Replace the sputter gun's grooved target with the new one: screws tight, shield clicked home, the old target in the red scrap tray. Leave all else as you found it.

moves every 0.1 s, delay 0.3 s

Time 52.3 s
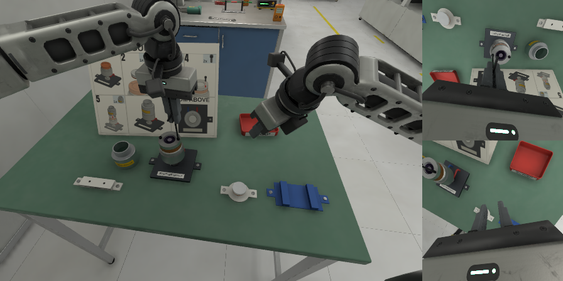C547 R528583332477591535583500555024e605557292 L478580339500600501401500515004e423529292 E488547

L500500500500439499500
L500500500500439500500
L500500500500439500500
L500500500501439500500
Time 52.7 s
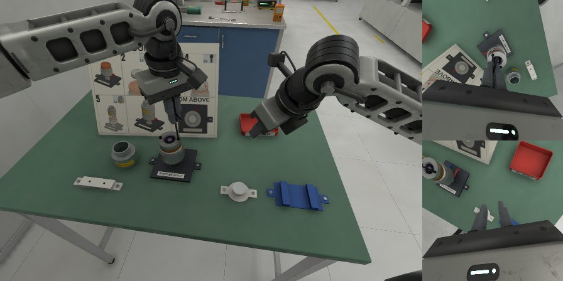C547 R528583332477591535583500555024e605557292 L478580339499600501426500432004e423529292 E488547

L500500500501440500500
L500500500500440500500
L500500500500439500500
L500500500501439500500
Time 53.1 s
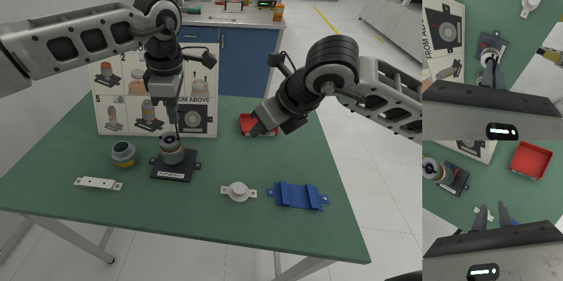C547 R528583332477591535583500555024e605557292 L478580339499600500508500400004e423529292 E488547

L500500500501439500500
L500500501500439500500
L500500501500439500500
L501500501501440500500e500495500
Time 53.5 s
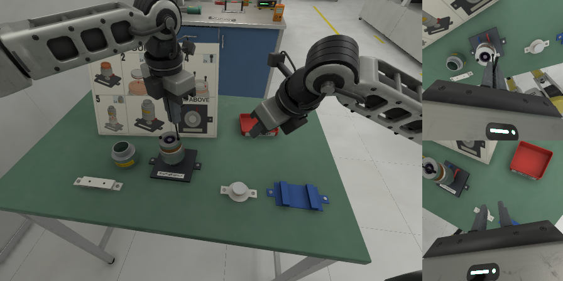C547 R528583332477591535583500555024e605557292 L478580339499600499583500444004e424529292 E488547

L500500501501440500500
L500500501501439500500
L500500501501439500500
L500500501500439500500
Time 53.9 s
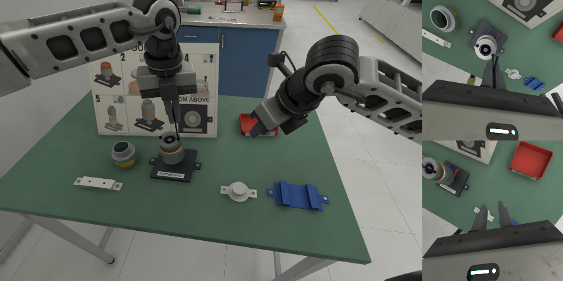C547 R528583332477591535583500555024e605557292 L478580339500600499596500530004e424528292 E488547

L500500501500439500500
L500500501500440500500
L500499500501445500500
L500497500501471500500
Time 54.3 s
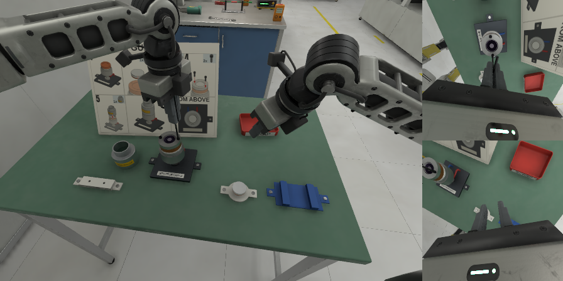C547 R528582332477591536583500555024e605557292 L478579339501600499536500593004e423527292 E488547

L500494500500502500500
L500494500500531500500
L500498500500550501500
L500501500500558501500
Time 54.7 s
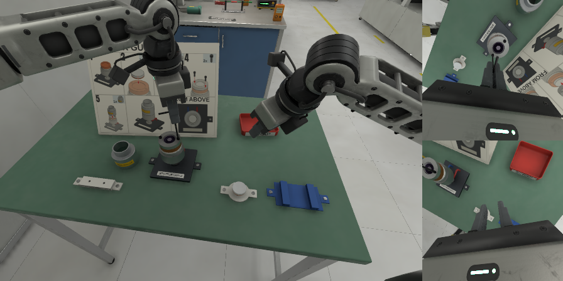C547 R528582332477591535583500555024e605557292 L478579339501600500467500594004e422526292 E488547

L500501500500559500500
L500500499500559500500
L500500500500559500500
L500500500500560500500
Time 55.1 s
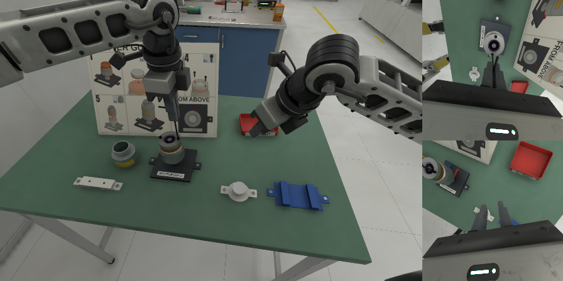C547 R528582332477591535583500555024e605557292 L478578339501600500529500596004e423526292 E488547

L500500500500560500500
L500500500500559500500
L500500500500559500500
L500500500500559500500
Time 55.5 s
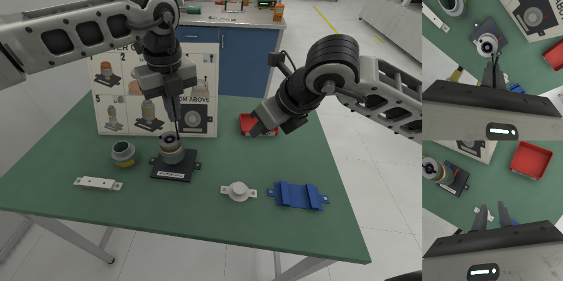C547 R528582332477591535583500555024e605557292 L478578339500600499592500539004e423527292 E488547

L500500500500559500500
L500500500500559500500
L500500500500559500500
L500500500500560500500
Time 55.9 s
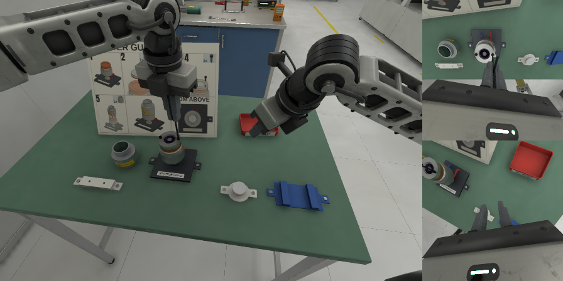C547 R528582332477591535583500555024e605557292 L478578339500600499593500464004e424527292 E488547

L500500500500560500500
L499500500500559500500
L500500500500559500500
L500500501500559500500
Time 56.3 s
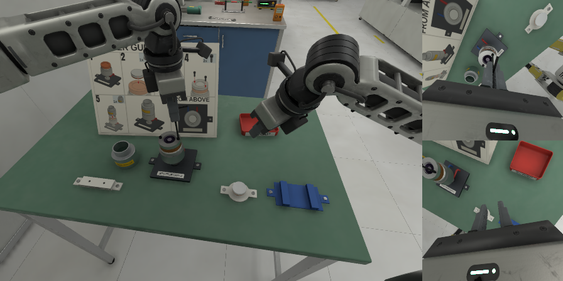C547 R528582332477591535583500555024e605557292 L478578339499600500521500402004e424528292 E488547

L500500501500559500500
L500500500500559500500
L500500500500560500500
L500500500500560500500
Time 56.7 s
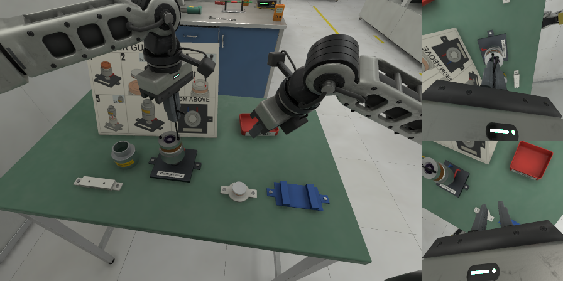C547 R528582332477591535583500555024e605557292 L478578339499600501438500421004e423528292 E488547

L500500500500555500500
L500503500500535500500
L500505500
L500504500
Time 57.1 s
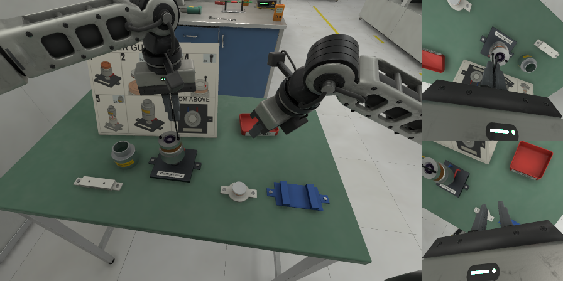C547 R528582332477591535583500555024e605557292 L478578339500600501400500497004e423528292 E488547

L500502500
hold
hold
L500500500500476500500
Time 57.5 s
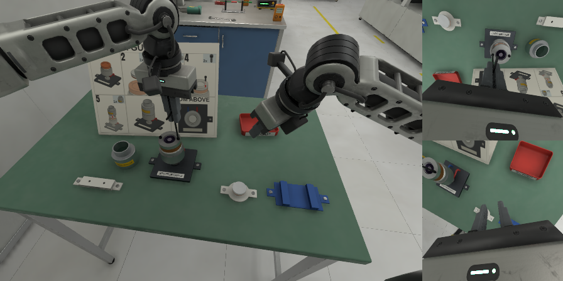C547 R528582332477591535583500555024e605557292 L478579339501600501404501528004e423529292 E488547

L500500500500453500500
L500500500500443500500
L500500500500442500500
L500500500500442500500
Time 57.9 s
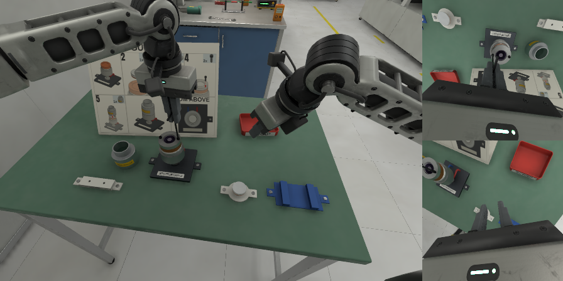C547 R528582332477591535583500555024e605557292 L478579339501600501401501515004e423529292 E488547

L500500500500442500500
L500500500500442500500
L500500500500442500500
L500500500501443500500
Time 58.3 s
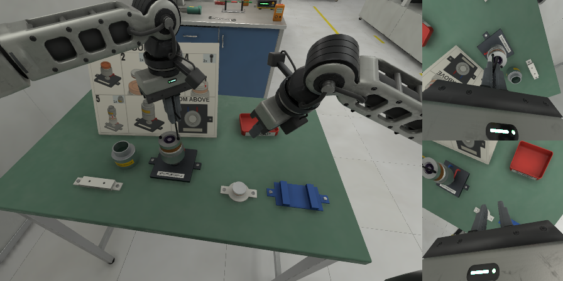C547 R528582332477591535583500555024e605557292 L478579339500600501424500435004e423529292 E488547

L500500500501443500500
L500500500500442500500
L500500500500442500500
L501500500501442500500
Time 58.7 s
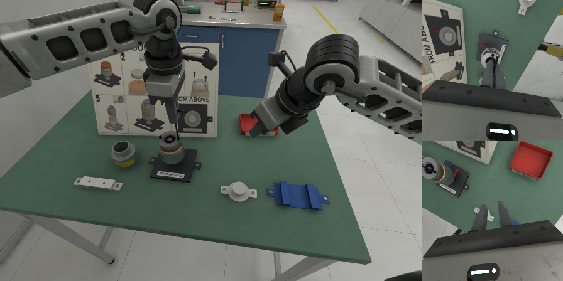C547 R528582332477591535583500555024e605557292 L478579339499600500488500401004e424529292 E488547

L500500500501442500500
L500500501500442499500
L500500501500442499500
L501500501501442500500
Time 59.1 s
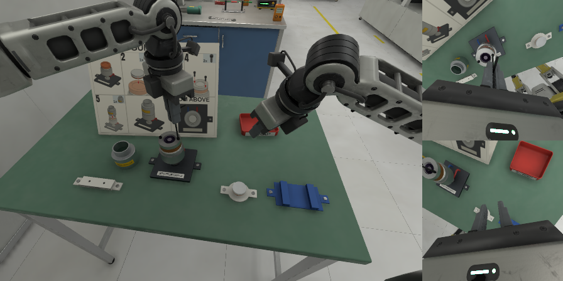C547 R528582332477591535583500555024e605557292 L478579339499600499575500433004e424529292 E488547

L501500501501442501500
L500500501500442500500
L500500501501442500500
L500500501501442500500
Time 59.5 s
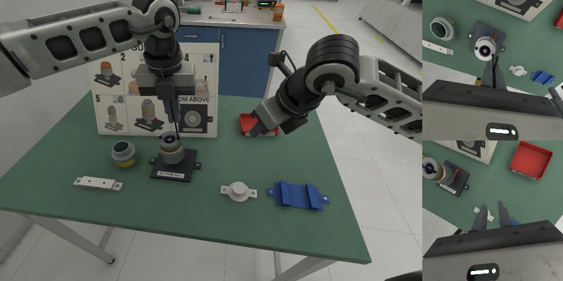C547 R528582332477591535583500555024e605557292 L478579339500600499599500513004e423529292 E488547

L500500501501442500500
L500500501500442500500
L500499501500447500500e500496500
L500497500500473500500
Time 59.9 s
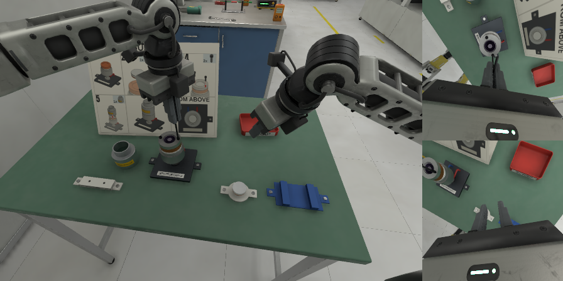C547 R528582332477591536583500555024e605557292 L478579339501600499555500584004e423529292 E488547

L500495500501504500500
L498496500500532500500
L496498500500550500500
L493500501500558500500
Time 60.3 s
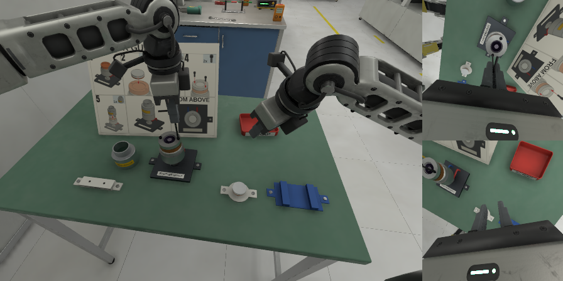C547 R528583332477591535583500555024e605557292 L478579339501600500490500600004e423528292 E488547

L490501501500559501500
L488501501500559500500
L487501501500560500500
L486501502500560500500
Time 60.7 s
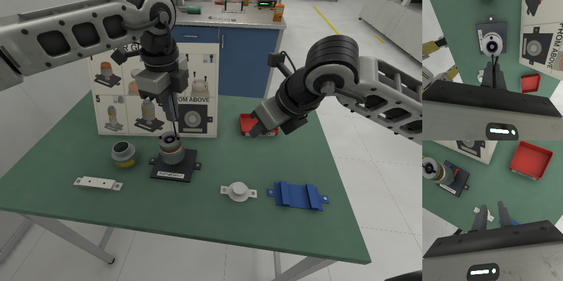C547 R528583332477591535583500555024e605557292 L477578339501600499552500586004e422528292 E488547

L486501502500560500500
L488501502500560500500
L490501501500560500500
L492500501500560500500
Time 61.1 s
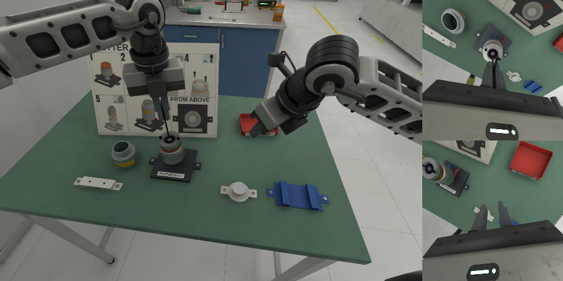C547 R528583332477591535583500555024e605557292 L471578340500600499599500515004e419528291 E488547

L494500501500560500500
L497500501500559500500
L499501501500559500500
L500500500500560500500
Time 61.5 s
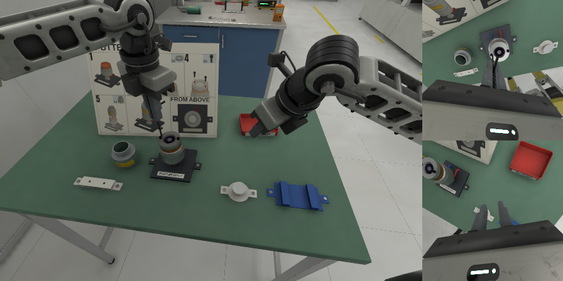C547 R528583332477591535583500555024e605557292 L466579340499600499574500432004e416529290 E488547

L500500500500560500500
L500500500500560500500
L501500500500560500500
L501500500500560500500
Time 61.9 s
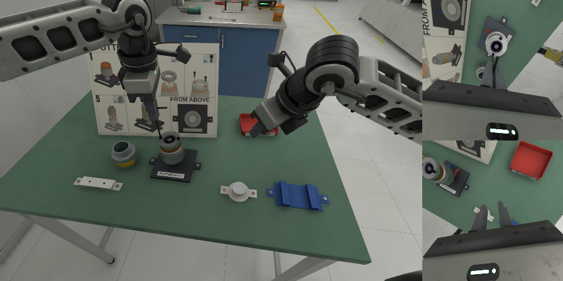C547 R528583332477591535583500555024e605557292 L466579340499600500495500400004e415529289 E488547

L500500500500559500500
L500500500500559500500
L500500500500556500500
L500503500500536501500
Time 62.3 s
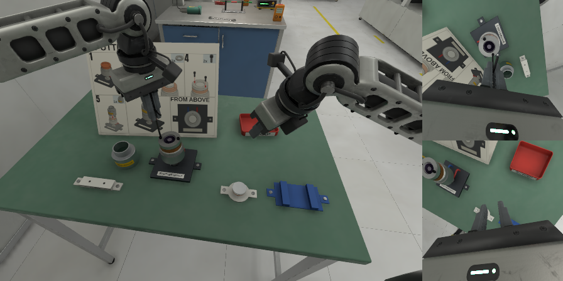C547 R528583332477591535583500555024e605557292 L466579340500600501419500441004e415529289 E488547

L500505500
L500504500500502500500
hold
hold
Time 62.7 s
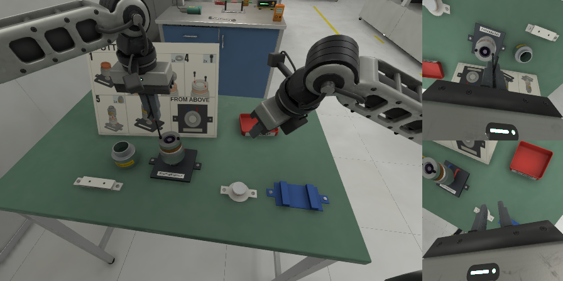C547 R528583332477591535583500555024e605557292 L466579341500600501401500511004e415530289 E488547

hold
L500500500500475500500
L500500500500451500500
L500500500500442500500
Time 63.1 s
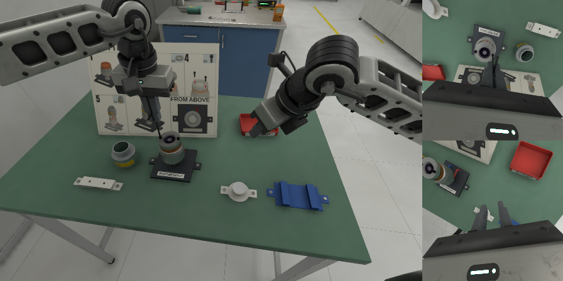C547 R528583332477591535583500555024e605557292 L466580341500600501401500513004e415530289 E488547

L500500500500442500500
L500500500500441500500
L500500500500441500500
L500500500500441500500
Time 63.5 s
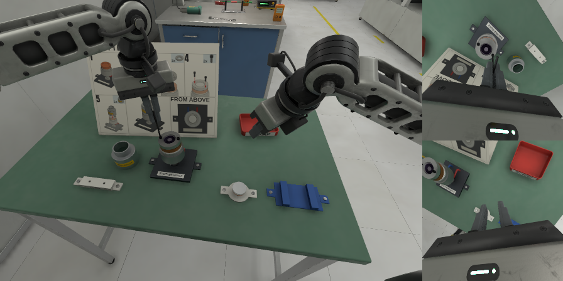C547 R528583332477591535583500555024e605557292 L466580340500600501409500457004e415530289 E488547

L500500500501441500500
L500500500501441500500
L500500500501441500500
L500500500500441500500e499497499
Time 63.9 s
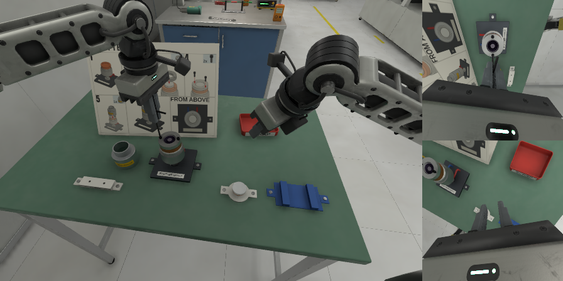C547 R528583332477591535583500555024e605557292 L466580340499600500474500403004e416530289 E488547

L500500500500442500500
L501500500500442500500
L501500500501441500500
L501500501501441500500
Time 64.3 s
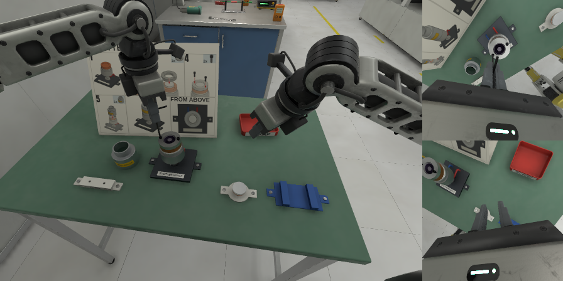C547 R527583332477591535583500555024e605558292 L466581340499600499558500418004e416530289 E488547

L500500501500441499500
L500500501500441499500
L500500501501441500500
L500500501501441501500
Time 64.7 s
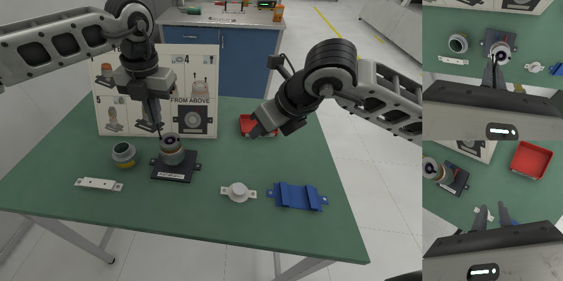C547 R528584332477591535583500555024e605558292 L466581340499600499600501491004e416531290 E488547

L500500501501441500500
L500500501500441500500
L500500501500441500500
L500500501501441500500e498497499
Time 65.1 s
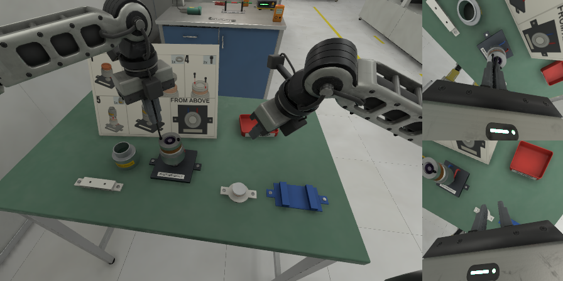C547 R528584332477591535583500555024e605558292 L466581340500600499571500571004e415531289 E488547

L500499500501446500500
L500497500500472500500
L500495500500503500500
L500495500500531500500
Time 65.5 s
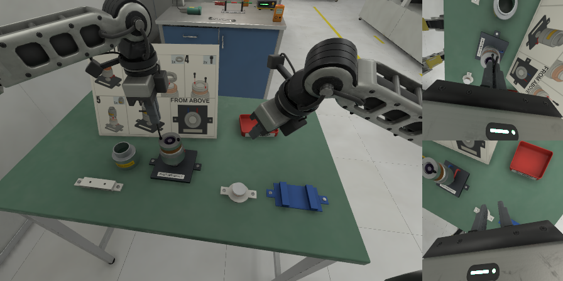C547 R528584332477591535583500555024e605558291 L466581340501600500491500600004e415531289 E488547

L500498500500550500500
L500500500500558500500
L500500500500559500500
L500500500500559501500
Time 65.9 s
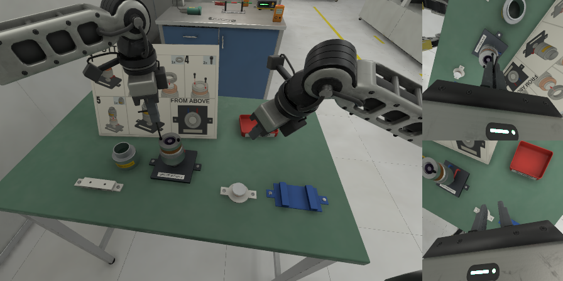C547 R528584332477591535583500555024e605558291 L466580340501600500486500599004e415530289 E488547

L500500500500559500500
L500500500500559500500
L499500500500560500500
L500500500500560500500
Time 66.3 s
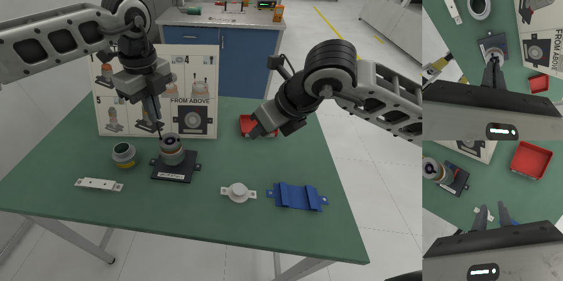C547 R528584332477591535583500555024e605558291 L466580340501600499567500575004e416530289 E488547

L500500500500559500500
L500500500500559500500
L500500500500559500500
L500500500500559500500
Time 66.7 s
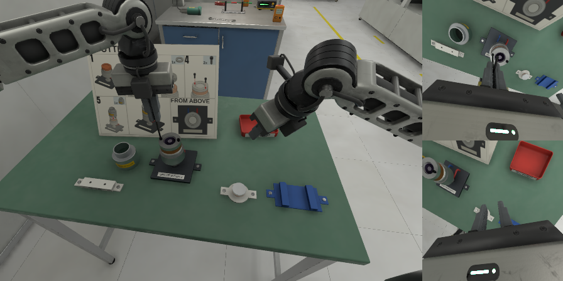C547 R528584332477591535583500555024e605558291 L466580340500600499600500496004e416530290 E488547

L500500500500560500500
L499500500500560500500
L500500500500559500500
L500500500500559500500
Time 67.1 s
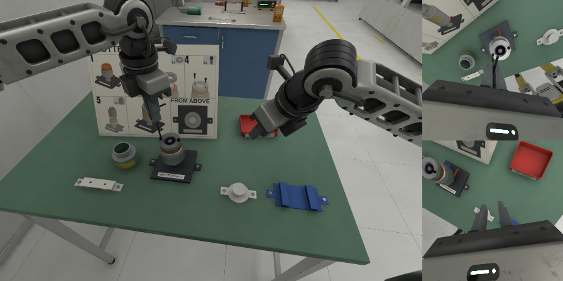C547 R528584332477591535583500555024e605558291 L466580340499600499561500421004e416530290 E488547

L500500500500559500500
L500500500500559500500
L500500500500559500500
L500500500500559500500
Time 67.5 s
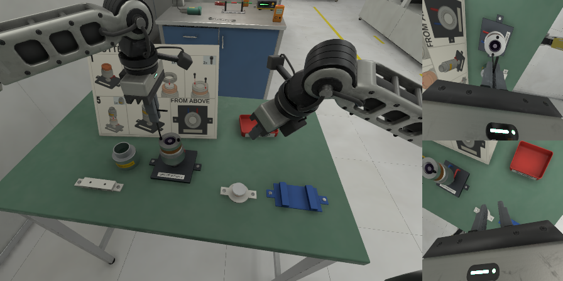C547 R528584332477591535583500555024e605558291 L466580340499600501478500403004e415530289 E488547

L500500500499559501500
L500500500500560501500
L500500501500556500500
L500502500500535500500
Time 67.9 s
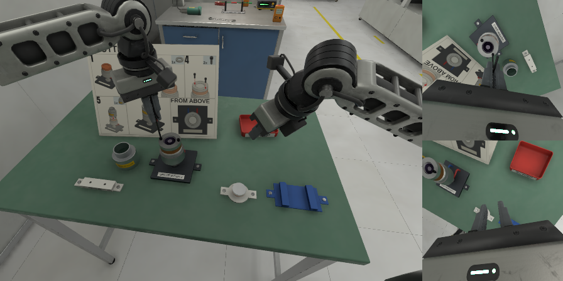C547 R528584332477591535583500555024e605558291 L466580340500600501411501455004e415530289 E488547

L500505500
L500505500500502500500
L500502500
hold
